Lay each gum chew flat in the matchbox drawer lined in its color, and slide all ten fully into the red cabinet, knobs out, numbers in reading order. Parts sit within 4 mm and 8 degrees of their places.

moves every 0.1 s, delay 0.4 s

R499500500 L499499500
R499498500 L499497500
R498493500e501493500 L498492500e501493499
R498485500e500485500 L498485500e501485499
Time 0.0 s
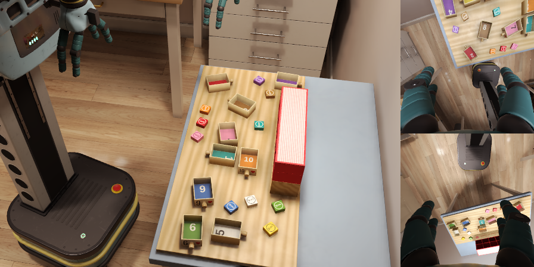C548 R432671472500600500543500590112t519434631i519566631m481566631r481434631e381631417 L513693546500600500457500410112t519566631i519434631m481434631r481566631e466649605

R498476500e500477500 L498476500e501477499
R498469500e501473501 L498469500e501472498
R498465500e501471501 L499465500e501470497
R499467500e501471501 L499467500e501470498
R499470500e501472500 L499470500e501471498
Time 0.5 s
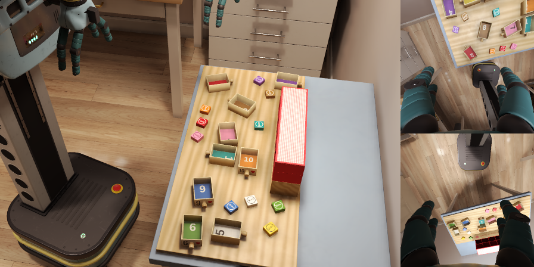C548 R432669472500600500543500590112t519434631i519566631m481566631r481434631e381629417 L513691546500600500457500410112t519566631i519434631m481434631r481566631e466648605

R499472500e501473500 L498472500e501472499
R499473500e501473500 L498472500e501472499
R498472500e500473500 L498471500e501472499
R498472500e500473500 L499471500e501472498
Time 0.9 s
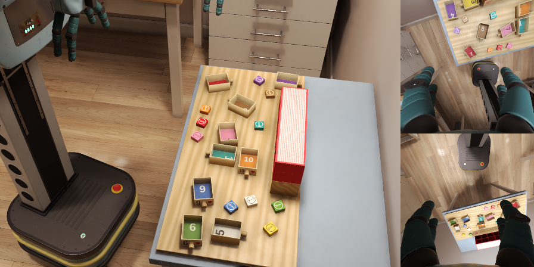C548 R432659472500600500543500590112t519434631i519566631m481566631r481434631e381620418 L513680546500600500457500410112t519566631i519434631m481434631r481566631e466639605

R498472500e500473500 L499472500e501473498
R498473499e501474500 L499473500e501473498
R499475499e501474499 L498474500e501474499
R499479499e501475498 L498478500e501474500
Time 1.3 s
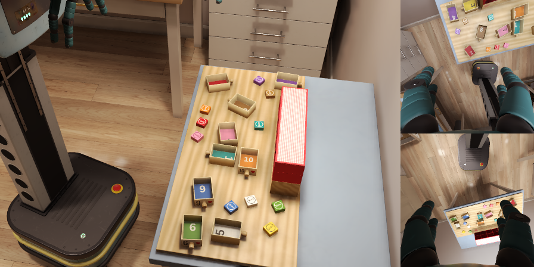C548 R432650472500600500543500590112t519434631i519566631m481566631r481434631e381611418 L513671546500600500457500410112t519566631i519434631m481434631r481566631e466629605

R499485500e501481499 L498485500e501481500
R498492500
hold
L499498499
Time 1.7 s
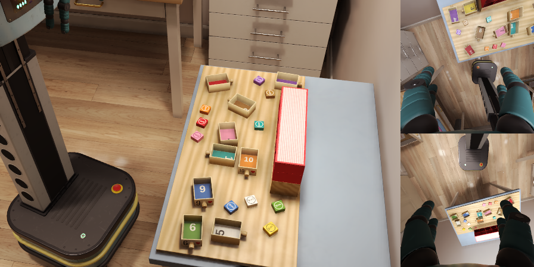C548 R432641472500600500543500590112t519434631i519566631m481566631r481434631e381602418 L513663546500600500457500410112t519566631i519434631m481434631r481566631e466621605

hold
hold
hold
hold
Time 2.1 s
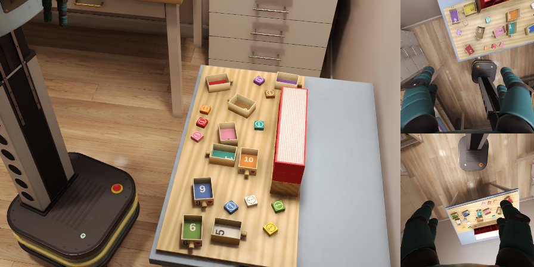C548 R432638472500600500543500590112t519434631i519566631m481566631r481434631e381597417 L513659546500600500457500410112t519566631i519434631m481434631r481566631e466616605

B504498499
B511493498
B520488496
B528484494
B535479492
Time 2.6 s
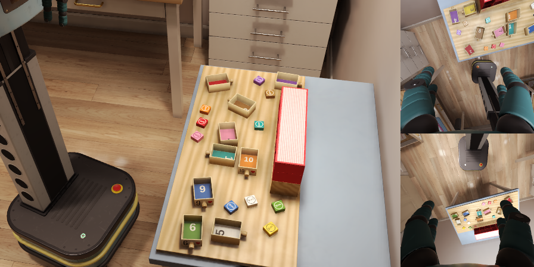C548 R432637472500600500543500590112t519434631i519566631m481566631r481434631e381597417 L513659546500600500457500410112t519566631i519434631m481434631r481566631e466616605

B541475491
B547472490
B551470489
B554467488
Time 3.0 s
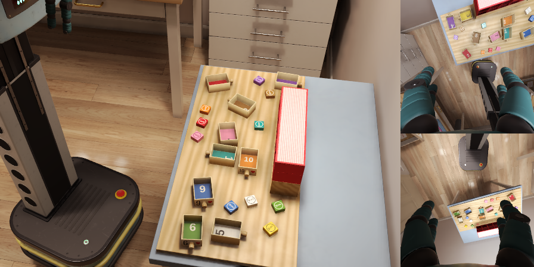C548 R436637463500600500544500590112t519434631i519566631m481566631r481434631e384597410 L518659536500600500455500410112t519566631i519434631m481434631r481566631e472616597

B556466488
B557466488
B556467488
B554467488
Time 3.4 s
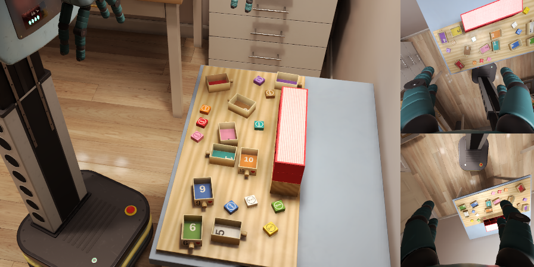C548 R447637442500600500547500588112t519434631i519566631m481566631r481434631e392597392 L531659512500600500453500412112t519566631i519434631m481434631r481566631e485616576

B551469489
B547472490
B541476491
B535480492
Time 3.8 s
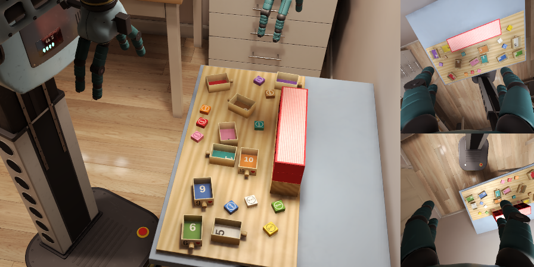C548 R459638416500600500550500586112t519434631i519566631m481566631r481434631e402597368 L545659483500600500450500413112t519566631i519434631m481434631r481566631e501616550

B527484494
B520488496
B511493498
hold
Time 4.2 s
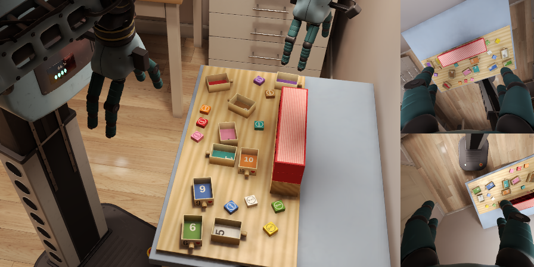C548 R467638395500600500553500585112t519434631i519566631m481566631r481434631e410597348 L556659460500600500447500415112t519566631i519434631m481434631r481566631e514616527

hold
hold
hold
hold
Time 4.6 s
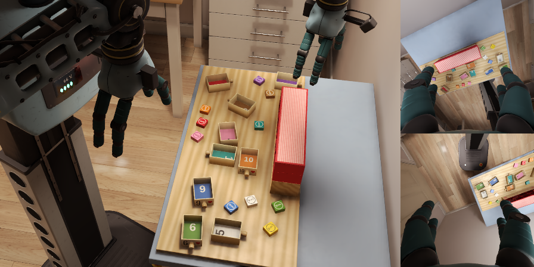C548 R470638387500600500553500585112t519434631i519566631m481566631r481434631e413597339 L559659451500600500447500415112t519566631i519434631m481434631r481566631e520616516

hold
hold
hold
hold
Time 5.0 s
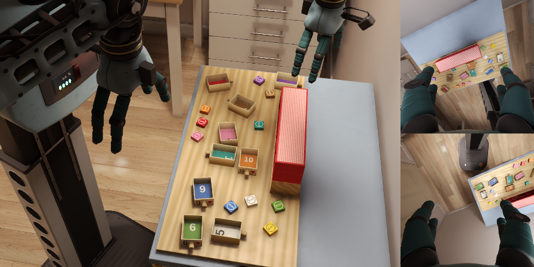C548 R470637389500600500553500585112t519434631i519566631m481566631r481434631e413597339 L559659452500600500447500415112t519566631i519434631m481434631r481566631e520616516

hold
hold
hold
L497503501500499499500
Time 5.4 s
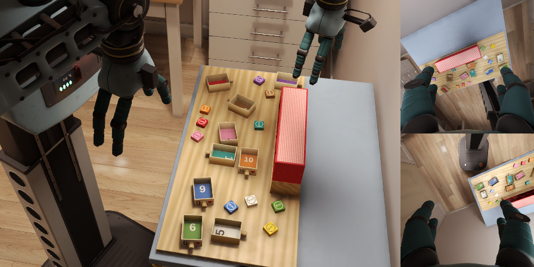C548 R470637388500600500553500585112t519434631i519566631m481566631r481434631e413597339 L559659451500600500447500415112t519566631i519434631m481434631r481566631e520616516

L493510504499498499500
L485525511498495497500
L477541517497492495500
L470555522497489494500
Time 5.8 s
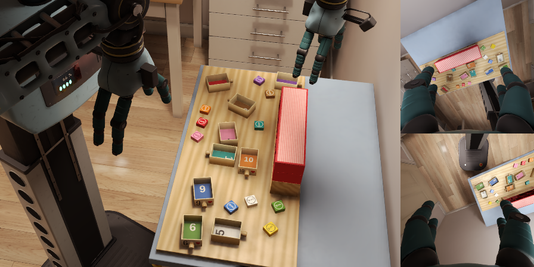C548 R470637388500600500553500585112t519434631i519566631m481566631r481434631e413597339 L559659451500600500447500415112t519566631i519434631m481434631r481566631e520616516

L466564525496488493500
L463569527496487492500
L462570526496487492500
L462570526496487492500
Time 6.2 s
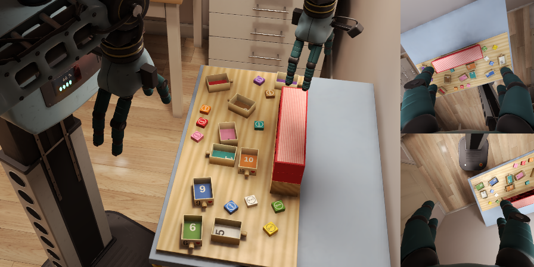C548 R470637388500600500553500585112t519434631i519566631m481566631r481434631e413597339 L554670456505600498453500412112t519566631i519434631m481434631r481566631e517621525

L462570525497487492500
L464566525497487492500
L467559522498489492500
L475544517498492494500
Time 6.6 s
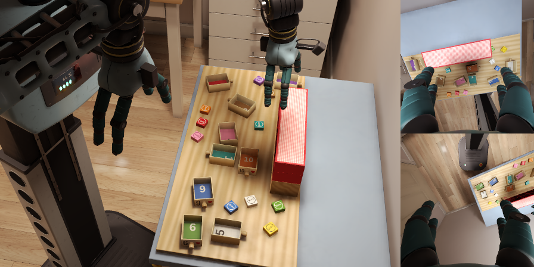C548 R470637388500600500553500585112t519434631i519566631m481566631r481434631e413597339 L544690463514599496465501406112t519566631i519434631m481434631r481566631e512629536

L483528510499495496500
L491514505
hold
hold
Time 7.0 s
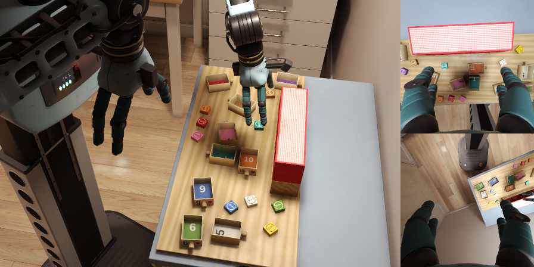C548 R470637388500600500553500585112t519434631i519566631m481566631r481434631e413597339 L533713472524597496480501402112t519566631i519434631m481434631r481566631e503638545

hold
hold
hold
hold
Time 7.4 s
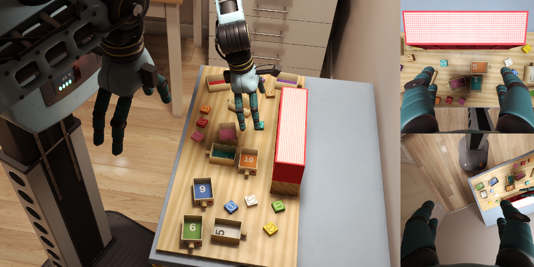C548 R470637388500600500553500585112t519434631i519566631m481566631r481434631e413597339 L531717473526597496482500402112t519566631i519434631m481434631r481566631e502638546

L498499500
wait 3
L497500500500499500500t500494500i500506500m500506500r500494500
L495501500500497501500t500488500i500512500m500512500r500488500
L490505501500494502500t500488500i500512500m500512500r500488500
L483510503501489503500t500489500i500511500m500511500r500489500
L475517505501483504500t500489500i500511500m500511500r500489500
L468523506500477505500t500489500i500511500m500511500r500489500
L462527507500473507500t500489500i500511500m500511500r500489500
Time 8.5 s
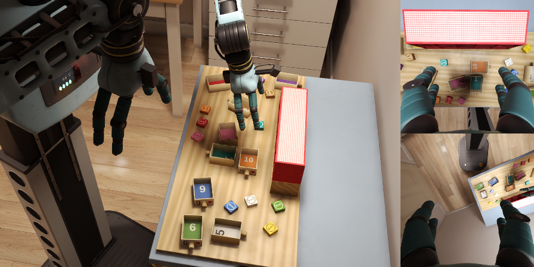C548 R470637388500600500553500585112t519434631i519566631m481566631r481434631e413597339 L530717473525597496483500401105t519560631i519439631m481439631r481561631e502638546

L460529508499470507500t500489500i500511500m500511500r500489500
L459530509499469508500t500489500i500511500m500511500r500489500
L459531509498469508500t500488500i500511500m500511500r500489500
L459531509497469508500t500495500i500512500m500512500r500488500
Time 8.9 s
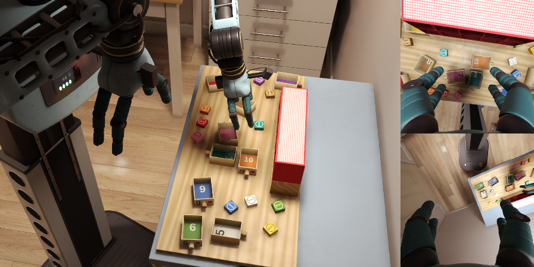C548 R470637388500600500553500585112t519434631i519566631m481566631r481434631e413597339 L524722474522598500499500400077t519546631i519452631m481452631r481548631e504639544

L459531509496469507500t500494500i500505500m500505500r500495500
L461530510496470507500i500506500m500506500r500494500e498513499
L463528510496472506500t500492498i500509498m500509498r500491498e496513502
L469524509496476505500t500498499i500502499m500502499r500498499e495511503
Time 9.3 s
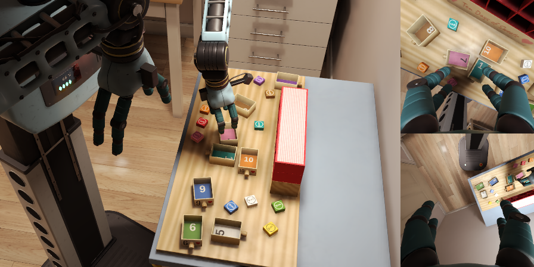C548 R470637388500600500553500585112t519434631i519566631m481566631r481434631e413597339 L511732477513599505532500405052t519532631i519465632m481465632r481535631e507641542

L475519507496480504500t500501500i500501500m500501500r500499500
L483512505497487503500
L489507503498492502500
hold
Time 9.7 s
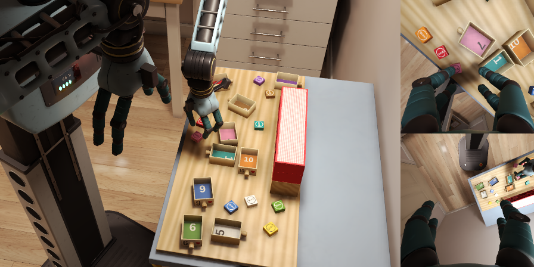C548 R470637388500600500553500585112t519434631i519566631m481566631r481434631e413597339 L498742480504600503562500422037t519526631i519473631m481473631r481527631e507645541

L497501500
hold
hold
L499506500
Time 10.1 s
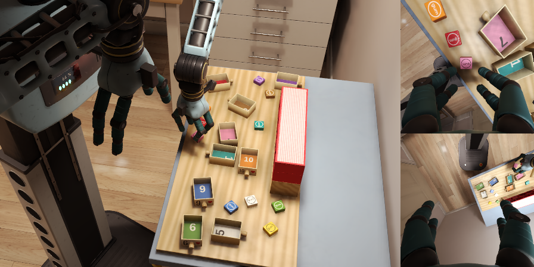C548 R470637388500600500553500585112t519434631i519566631m481566631r481434631e413597339 L492747482500600500575500434037t519527631i519474631m481474631r481526631e506647541

L499513500501499499500
L499520501
L500522500
L499520500
L499516500t500495500i500505500m500505500r500495500
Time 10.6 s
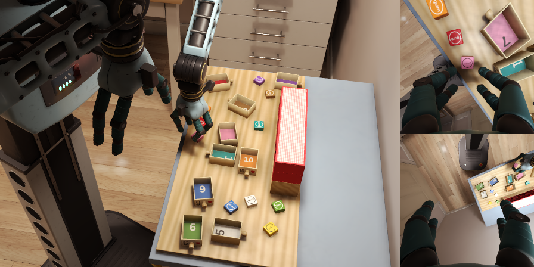C548 R470637388500600500553500585112t519434631i519566631m481566631r481434631e413597339 L491748482500600500576500435037t519527631i519474631m481474631r481526631e506647541

hold
L499504500t500495500i500505500m500505500r500495500
Lt500499500r500498500
Lt500498499i500504499m500504499r500496499
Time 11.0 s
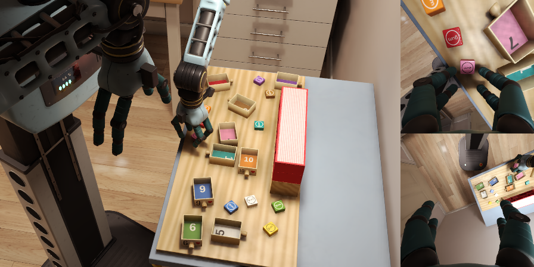C548 R470637388500600500553500585112t519434631i519566631m481566631r481434631e413597339 L491755482500600501577500436037t519527631i519474631m481474631r481526631e509652537

Lt500497499i500504499m500504499r500496499
L499499500
L499493500t500498500
L499486500
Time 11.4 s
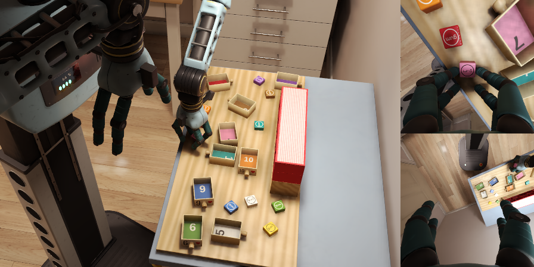C548 R470637388500600500553500585112t519434631i519566631m481566631r481434631e413597339 L491757482500600501577500436027t519522631i519479631m481480631r481521631e509652536

L499476500
L501470500499502500500
L507472501499510499500
L516480502498520499500
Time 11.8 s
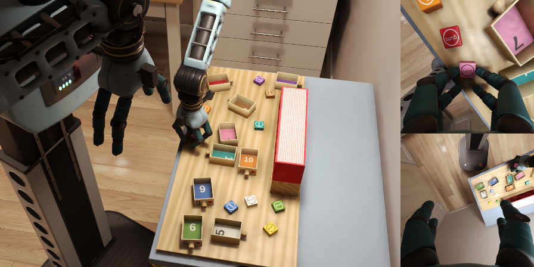C548 R470637388500600500553500585112t519434631i519566631m481566631r481434631e413597339 L492756482500600501577500436025t519521631i519479631m481482630r481518630e509652537

L528489504497533498500
L537495505496543497500
L542498507495548497500
L542499507495547497500
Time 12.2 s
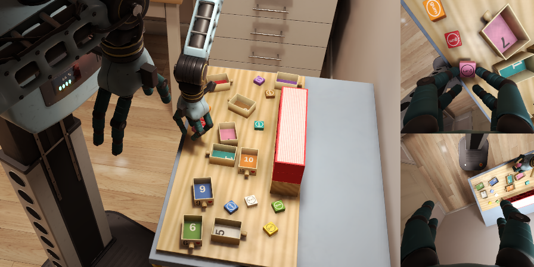C548 R470637388500600500553500585112t519434631i519566631m481566631r481434631e413597339 L493748482501600500573499432025t519521631i519480631m481483630r481518630e506648541

L533499506496536498500
L522499503497524499500
L511499502499512499500
L504499501
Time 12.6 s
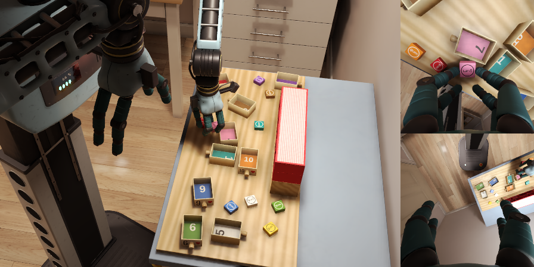C548 R470637388500600500553500585112t519434631i519566631m481566631r481434631e413597339 L504746484502600495535495407025t519521631i519480631m481483630r481518630e502643546

L500499500500502499500
hold
hold
hold
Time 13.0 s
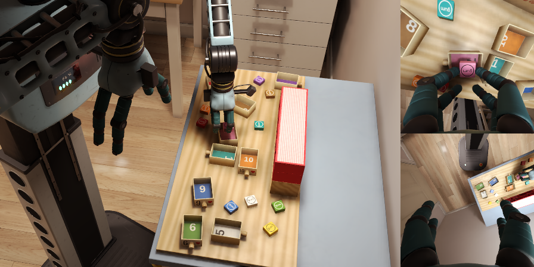C548 R470637388500600500553500585112t519434631i519566631m481566631r481434631e413597339 L512746485501600491509491401025t519521631i519480631m481483630r481518630e500642547

hold
L498504500
L498509500
L498513500
L499515500
L499513500
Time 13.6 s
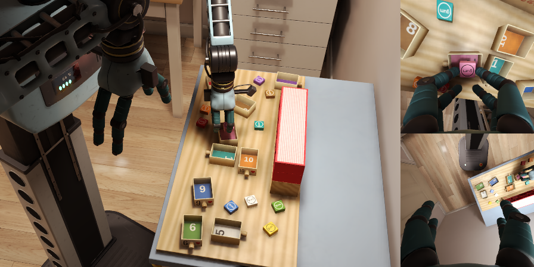C548 R470637388500600500553500585112t519434631i519566631m481566631r481434631e413597339 L512746485501600491508491401025t519521631i519480631m481483630r481518630e500642547

L499510500
L499506500
hold
hold
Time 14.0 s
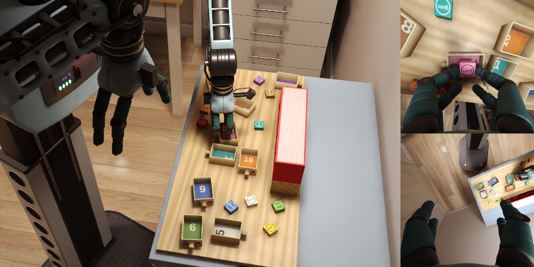C548 R470637388500600500553500585112t519434631i519566631m481566631r481434631e413597339 L512749485501600491508491401025t519521631i519480631m481483630r481518630e502643545

hold
hold
Lt500499500i500501500
Lt500501500i500499500m500499500r500501500
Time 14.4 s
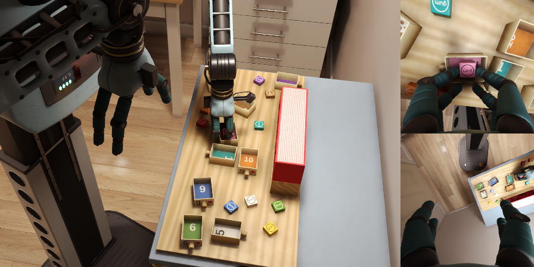C548 R470637388500600500553500585112t519434631i519566631m481566631r481434631e413597339 L512752485501600491508491401025t519521631i519480631m481483630r481518630e503644544

Lt500503500i500497500m500497500r500503500
hold
Lm500497500r500503500
L499499500t500501500m500497500r500503500
L499495500t500500501
L499491500t500500501
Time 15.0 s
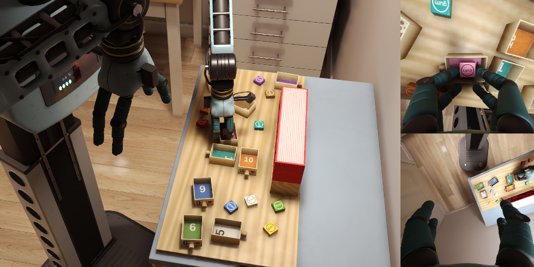C548 R470637388500600500553500585112t519434631i519566631m481566631r481434631e413597339 L512752485501600491508491401029t519523631i519478631m481481630r481519630e503644544

L500487503501499500500t500499500
L503487508501497500500t500503499i500496500m500496500r500504500
L510490522501491501500
L518495538502485501500t500503500i500497500
L526498554502479501500
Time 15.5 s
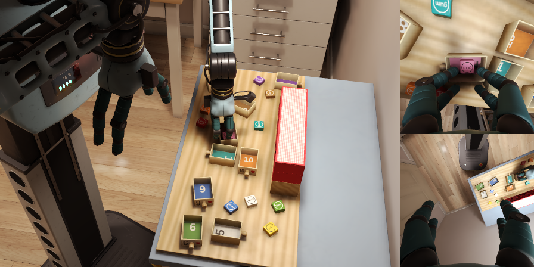C548 R470637388500600500553500585112t519434631i519566631m481566631r481434631e413597339 L512751485501600491508491401030t519523632i519477631m481478630r481522630e502644545

L531499564503475500500e472488518
L535499570503473500500m500499501r500501501e474490515
L536499571503472501500e479494511
L537499571503472501500e487496507
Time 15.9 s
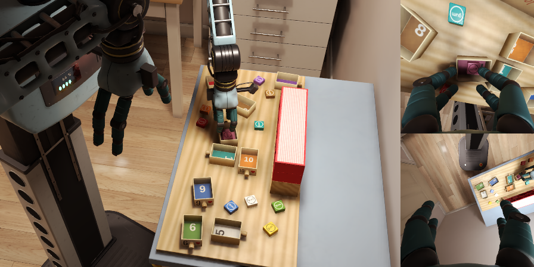C548 R470637388500600500553500585112t519434631i519566631m481566631r481434631e413597339 L515748491501600493516493402036t519526631i519474631m481475631r481526630e499641549

L537499571503472501500e494499503
L535499568503473501500e498502500
L532499562503476501500
L524498546502482501500
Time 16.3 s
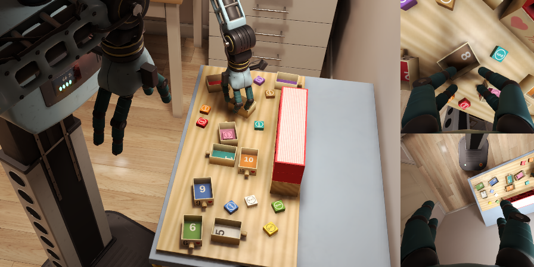C548 R470637388500600500553500585112t519434631i519566631m481566631r481434631e413597339 L526748512502600496543495410037t519526631i519473631m481474631r481527631e490637554

L516498530502488500500
L507499515
L502499506
hold
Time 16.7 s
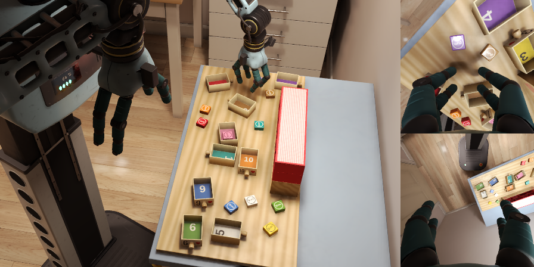C548 R470637388500600500553500585112t519434631i519566631m481566631r481434631e413597339 L537748535500600499568499427037t519526631i519473631m481473631r481527631e488637555

hold
hold
L499506500
L500513500
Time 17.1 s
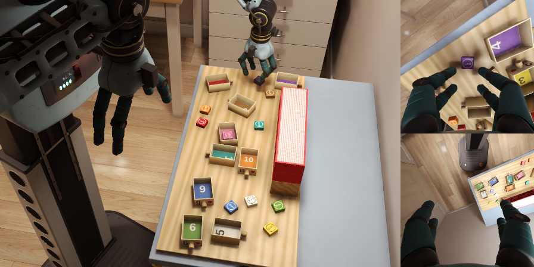C548 R470637388500600500553500585112t519434631i519566631m481566631r481434631e413597339 L542748542500600500576500434037t519526631i519473631m481473631r481527631e490638554

L500520500
L500521500
L499519500
L499514499t500495500i500505500m500506500r500494500
L498509500
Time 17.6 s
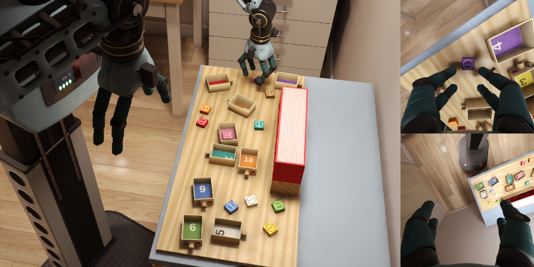C548 R470637388500600500553500585112t519434631i519566631m481566631r481434631e413597339 L542750543500600500575500434037t519526631i519473631m481473631r481527631e491638554

L498504500t500495500i500505500m500506500r500494500
Lt500498500i500502500m500502500r500498500
Lt500497499i500504499m500504499r500496499
Lm500504499r500496499
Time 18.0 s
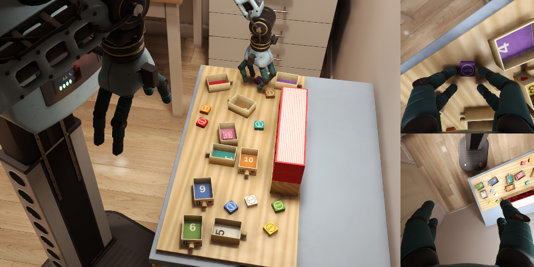C548 R470637388500600500553500585112t519434631i519566631m481566631r481434631e413597339 L542757543500600500575500434033t519524631i519475631m481476631r481525631e496641550

L499498499
L499492499
L499485499t500498500
L500475500500499500500
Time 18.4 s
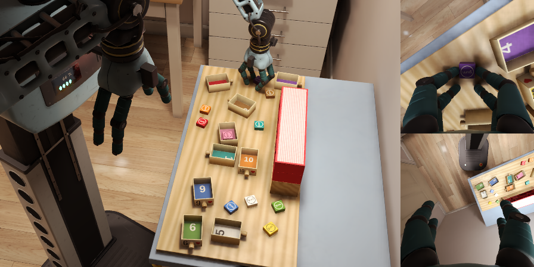C548 R470637388500600500553500585112t519434631i519566631m481566631r481434631e413597339 L542757543500600500576500434026t519521631i519479631m481480631r481520631e497641550

L502469499500497501500
L515472496501490502500
L531479492502482503500
L550489488503472505500
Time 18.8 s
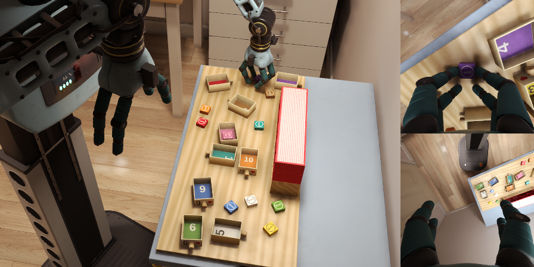C548 R470637388500600500553500585112t519434631i519566631m481566631r481434631e413597339 L542755542500600500576500434025t519520631i519479631m481483631r481517631e495640551

L560495486503467506500
L553497487503470505500
L538498490502478503500
L519498494
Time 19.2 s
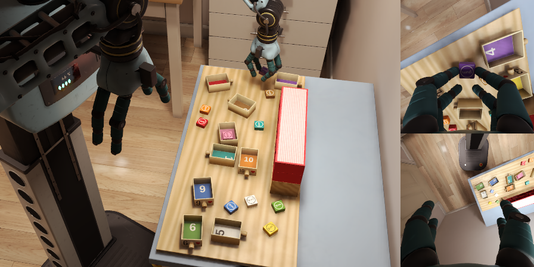C548 R470637388500600500553500585112t519434631i519566631m481566631r481434631e413597339 L548747541498600501583503444025t519520631i519479631m481483631r481517631e493638552

hold
hold
hold
hold
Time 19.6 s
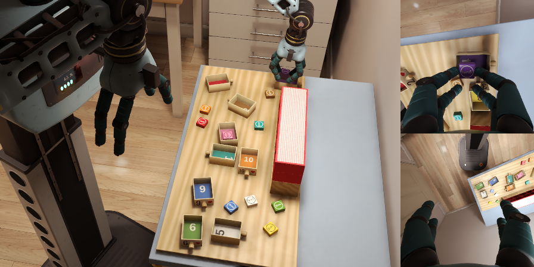C548 R471638388500600500553500585112t519434631i519566631m481566631r481434631e413597339 L564746538491600502596509472025t519520631i519479631m481483631r481517631e507644541

hold
L500504500
L499508500
L499512500
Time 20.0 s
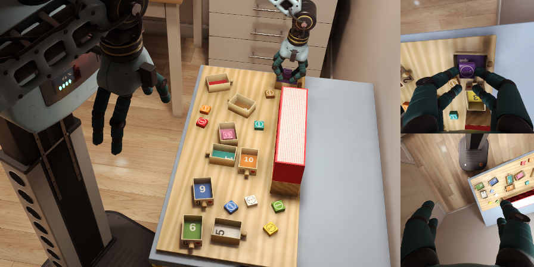C548 R470637388500600500553500585112t519434631i519566631m481566631r481434631e413597339 L565746538491600502596509475025t519520631i519479631m481483631r481517631e509645539

L499514499
L499513499
L499510499
L499505500
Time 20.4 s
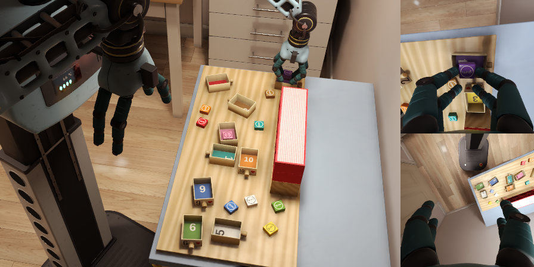C548 R470637388500600500553500585112t519434631i519566631m481566631r481434631e413597339 L565748538491600502596509475025t519520631i519479631m481483631r481517631e509645538

hold
hold
hold
Lt500499500i500502500
